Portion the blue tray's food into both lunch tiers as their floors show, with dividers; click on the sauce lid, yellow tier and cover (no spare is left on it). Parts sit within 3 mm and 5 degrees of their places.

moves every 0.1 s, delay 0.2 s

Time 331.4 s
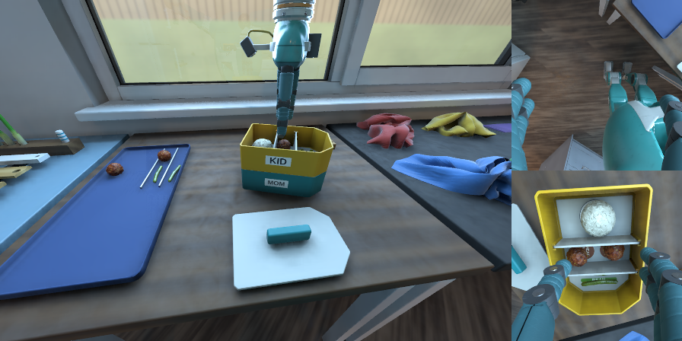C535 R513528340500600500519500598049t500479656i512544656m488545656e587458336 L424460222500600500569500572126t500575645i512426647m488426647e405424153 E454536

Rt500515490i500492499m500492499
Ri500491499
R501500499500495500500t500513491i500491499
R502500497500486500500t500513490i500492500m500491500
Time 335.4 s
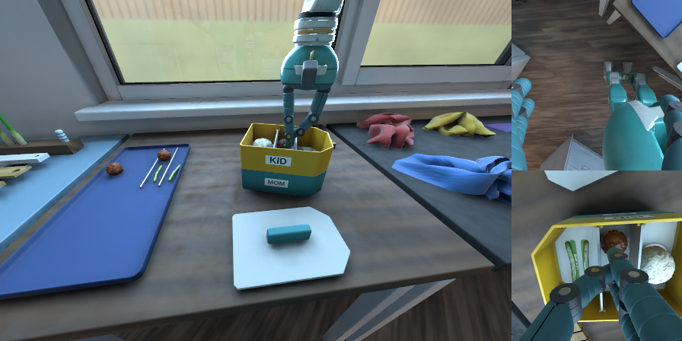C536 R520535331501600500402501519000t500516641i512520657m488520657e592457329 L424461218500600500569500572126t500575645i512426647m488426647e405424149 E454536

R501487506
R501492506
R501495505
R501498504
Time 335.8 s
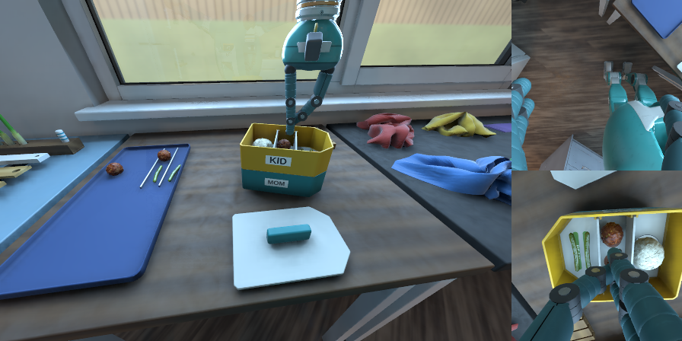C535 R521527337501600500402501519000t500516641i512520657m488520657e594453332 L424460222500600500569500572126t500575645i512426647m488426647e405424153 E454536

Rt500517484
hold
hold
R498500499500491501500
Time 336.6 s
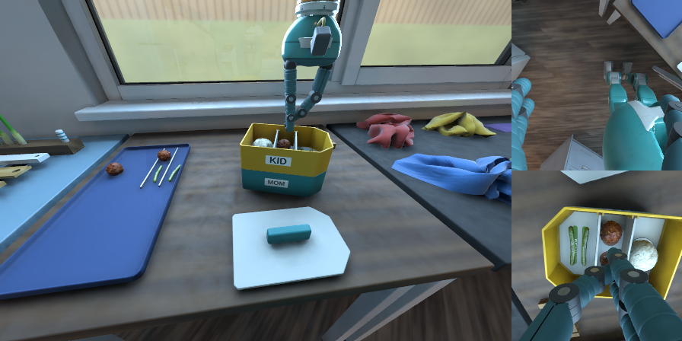C535 R520527338499600500400499500000t500516641i512519657m488519657e594452331 L424460222500600500569500572126t500575645i512426647m488426647e405424153 E454536

R491501496498454505500t500518484
R492501496497453505500t500518483
R492502497496453504500
R493503497496457503500t500519483
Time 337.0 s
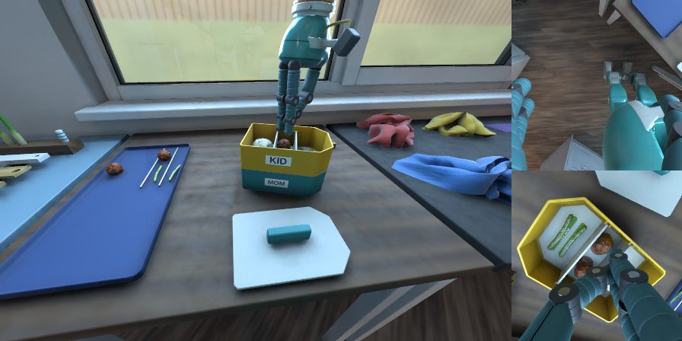C535 R517527336494600495421492439000t500516641i512519657m488520657e594453332 L424460222500600500569500572126t500575645i512426647m488426647e405424153 E454536

R495504498497462502500t500519484e489507506
R497504499498471501500
R499503500498482500500
R500503500499491500500
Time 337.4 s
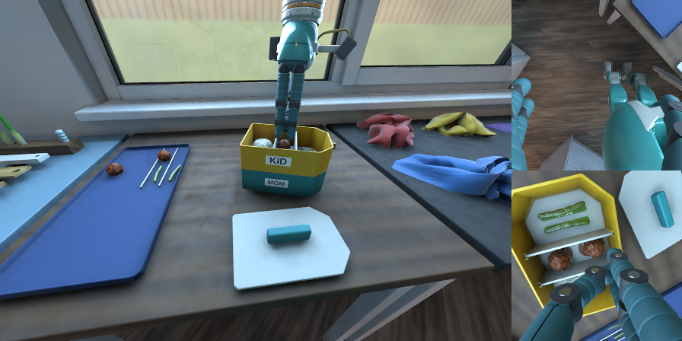C535 R514528334496599486470486406000t500516641i512519657m488520657e590457334 L424460222500600500569500572126t500575645i512426647m488426647e405424153 E454536

hold
hold
R501505498t500517484
R501511497t500518483
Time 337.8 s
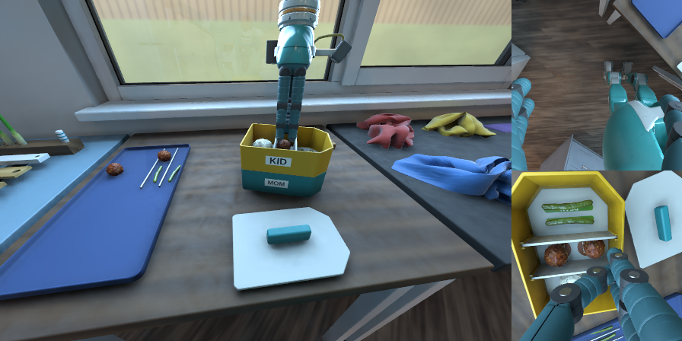C535 R514529334498599485481485403000t500517641i512520657m488520657e589458335 L424460222500600500569500572126t500575645i512426647m488426647e405424153 E454536

R500515498501500500500t500519483
R499515500t500517485
R500513500t500518483
R501511500t500519482
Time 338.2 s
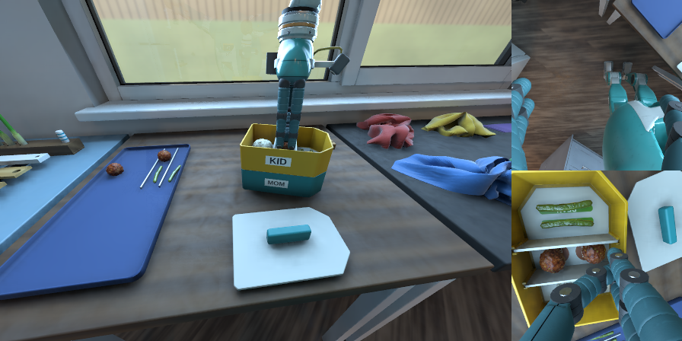C535 R514534334498599485481485403000t500517641i512520657m488520657e589460335 L424460222500600500569500572126t500575645i512426647m488426647e405424153 E454536

R500509500
R500508500t500517484
R500506501t500518484
R500505501t500517484
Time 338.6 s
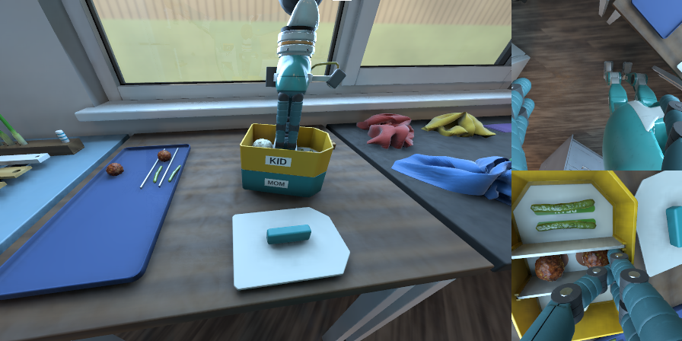C535 R514539334498599486481485403000t500517641i512520657m488520657e588462335 L424460222500600500569500572126t500575645i512426647m488426647e405424153 E454536

R500504502t500518484
R501503503
R501501504
R501500504
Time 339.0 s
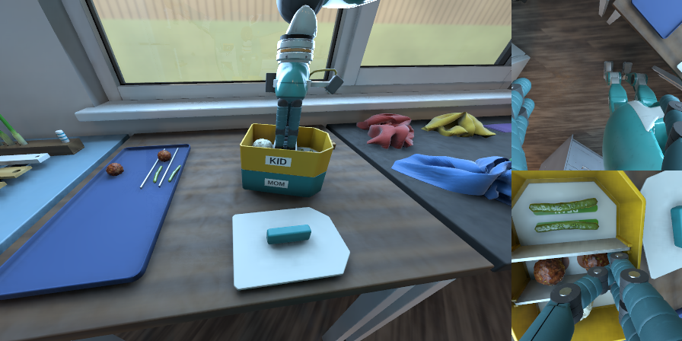C535 R515541334498599486481485403000t500517641i512520657m488520657e588464336 L424460222500600500569500572126t500575645i512426647m488426647e405424153 E454536

R501500504
R501500505
R501500505
R500499504
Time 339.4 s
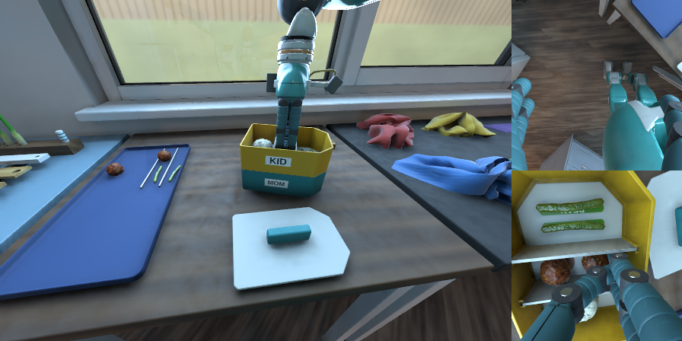C535 R515541336498599486481485403000t500517641i512520657m488520657e588464335 L424460222500600500569500572126t500575645i512426647m488426647e405424153 E454536

R500498501
R500496499
R500492499t500519481
R500488500t500516484
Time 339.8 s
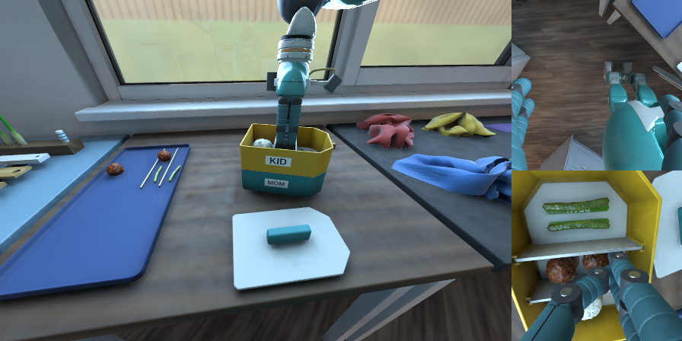C535 R515541337498599486481485403000t500518641i512520657m488520657e588463335 L424460222500600500569500572126t500575645i512426647m488426647e405424153 E454536

R500486500
R500485500
R500482500t500518483
R500480500t500519482
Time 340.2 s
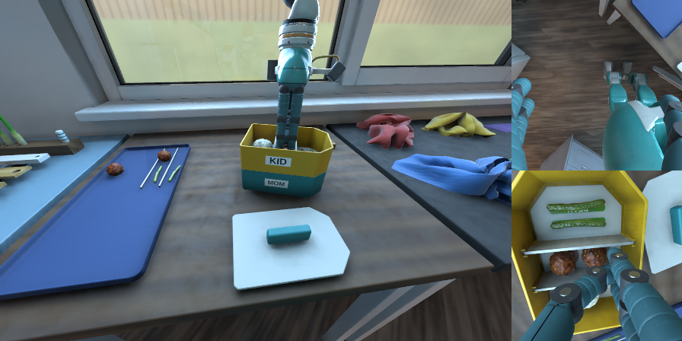C535 R515535337498599486481486403000t500517641i512520657m488520657e589461335 L424460222500600500569500572126t500575645i512426647m488426647e405424153 E454536

R500487500t500518483
R500496500
Rt500516484
hold
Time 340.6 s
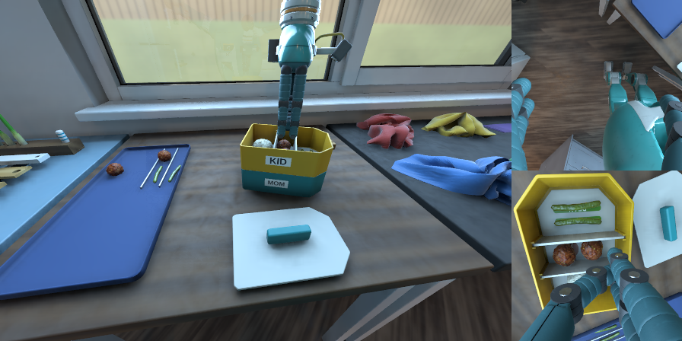C535 R515529337498599486481486403000t500517641i512520657m488520657e589458334 L424460222500600500569500572126t500575645i512426647m488426647e405424153 E454536

R500500500500502500500t500520481
R500499500500509500500t500517484
R499497500501518500500t500518483
R498497501502529499500t500517484
R497497501503538499500
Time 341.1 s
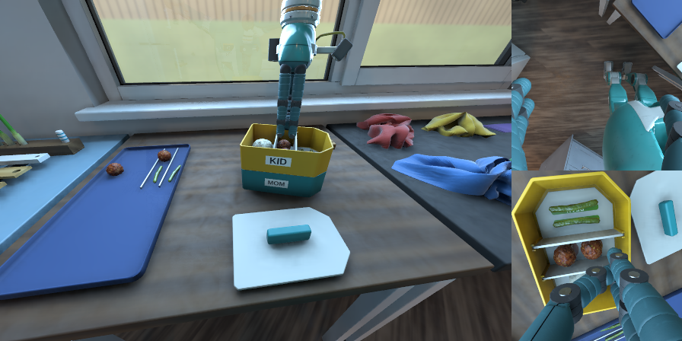C535 R515529337496599486472486405000t500517641i512519657m488520657e590458334 L424460222500600500569500572126t500575645i512426647m488426647e405424153 E454536

R495498502503544498500
R494499502503548497500
R493500503502549497500t500520481
R493500503502548497500t500517483e492500504
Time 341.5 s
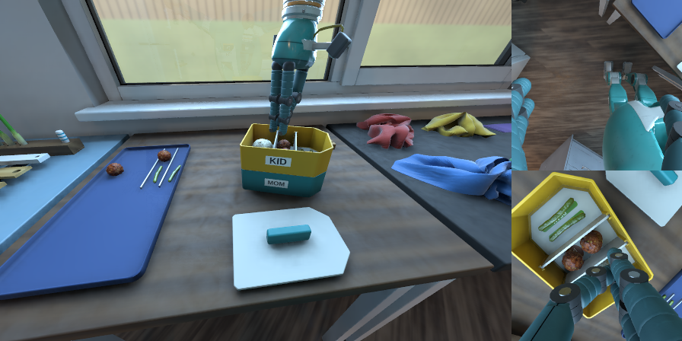C535 R513527338493600494424490436000t500517641i512519657m488520657e591456333 L424460222500600500569500572126t500575645i512426647m488426647e405424153 E454536

R493500503501548496500t500520481
R493500503501549496500t500517484
R492500503500547497500t500520481
R493500504500543497500t500517484
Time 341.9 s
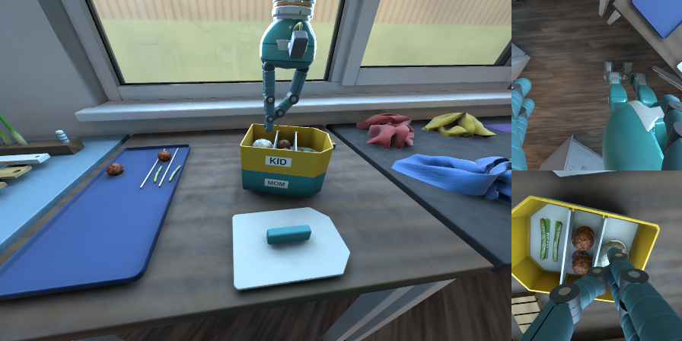C535 R510528339496600500400496502000t500517641i512520657m488520657e587457335 L424460222500600500569500572126t500575645i512426647m488426647e405424153 E454536

R495500503500533498500
R497500501499522498500
R499500501499511499500
hold
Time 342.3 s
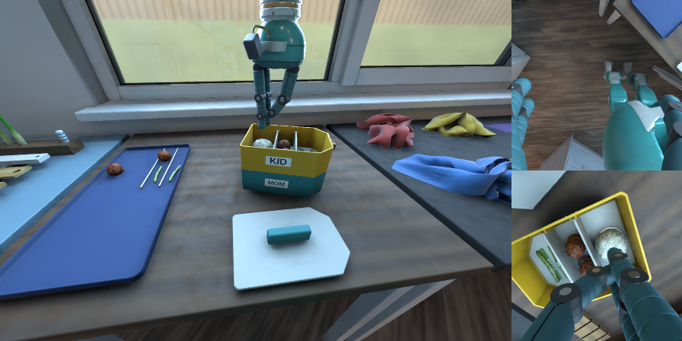C535 R508528340500600501416499555000t500517641i512519657m488520657e582460337 L424461222500600500569500572126t500575645i512426647m488426647e405424153 E454536

R500500500
Rt500517484
R499501500
R498508500t500520482
R497514500499500500500t500517485
R498517500
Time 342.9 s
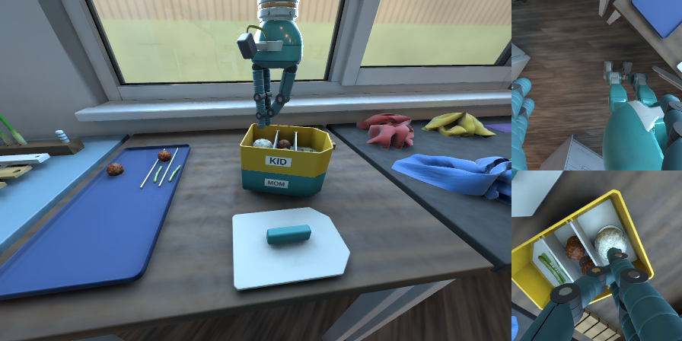C535 R508528341500600501420500560000t500517641i512519657m488520657e581461338 L424460222500600500569500572126t500575645i512426647m488426647e405424153 E454536

R499515500
R500511499
R500507500t500520481
R500505500t500517485
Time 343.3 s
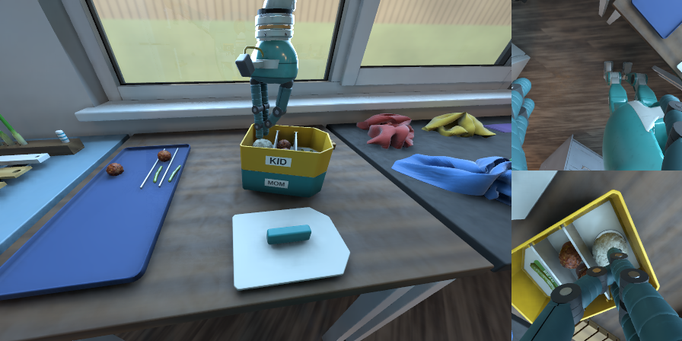C535 R507534341501600500420501560000t500517641i512519657m488520657e580464338 L424461222500600500569500572126t500575645i512426647m488426647e405424153 E454536

R500504500t500517484
R499503498
R498502497t500516485
R497502495
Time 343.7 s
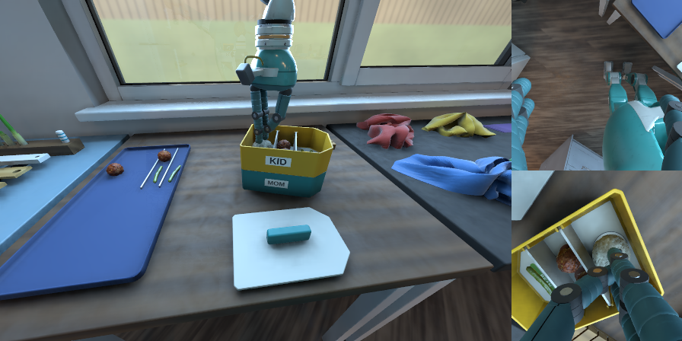C535 R507536341500600500420500560000t500518641i512520657m488520657e580465338 L424460222500600501569500572126t500575645i512426647m488426647e405424153 E454536

R496502495
R497500496m500494499
R499498498
R500493499t500517485
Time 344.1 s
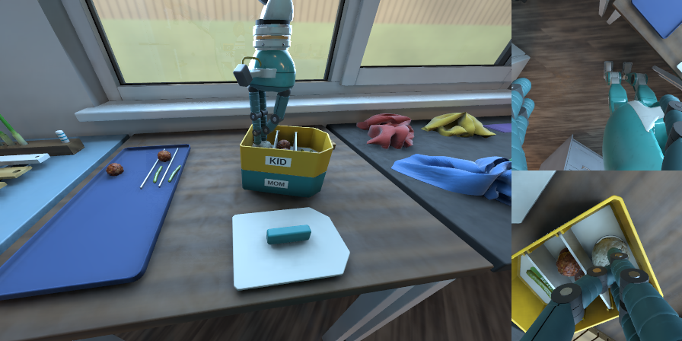C535 R506536339500600500420500560000t500518641i512520657m488520657e579466339 L424461222500600500569500572126t500575645i512426647m488426647e405424153 E454536

R500487500t500518484
R501482501t500517484
R502481503t500516485
R505484506t500518483
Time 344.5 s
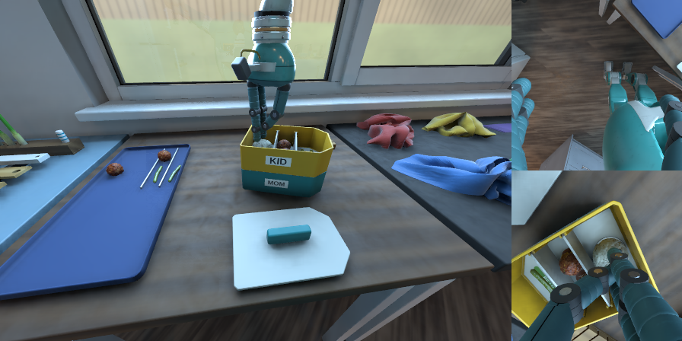C535 R505533339500600500420500560000t500518641i512519657m488520657e579465339 L424460222500600500569500572126t500575645i512426647m488426647e405424153 E454536

R507489509t500517484
R506494509t500516485
R505497506
hold
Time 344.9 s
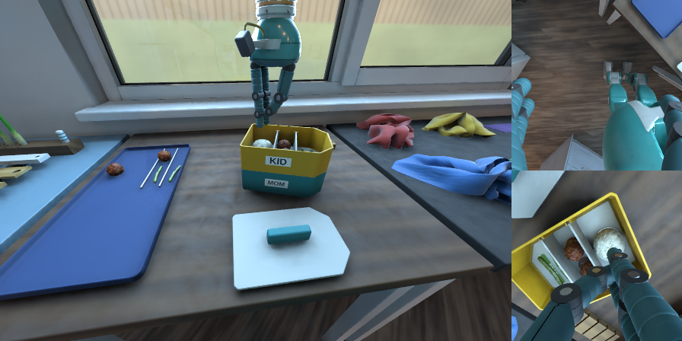C535 R507527341500600500420500560000t500517641i512519657m488519657e581461338 L424460222500600500569500572126t500575645i512426647m488426647e405424153 E454536

R501500501
hold
hold
R502501501501508501500t500517483
R505501501502518502500t500519482
